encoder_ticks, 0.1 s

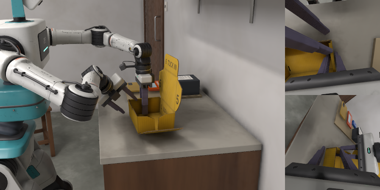R joints 67 38 -88 126 -149 55 -8, 449 25 896, 53 56 -64, 74 7 67, 64. L joints 87 13 -95 73 -91 84 -117, 519 39 858, 0 -1 -100, -6 100 -1, 22. Torso joints 337. Base. Camera 342 -1226 1337, 13 94 -31, 99 -14 -2
2814,2482,1047,3485,354,2679,1959,64,3039,2194,973,2876,1015,3001,720,22,337,0,0,2048

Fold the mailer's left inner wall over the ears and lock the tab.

2847,2457,1046,3452,452,2717,1939,60,3038,2192,973,2869,1016,3001,715,22,336,0,0,2048
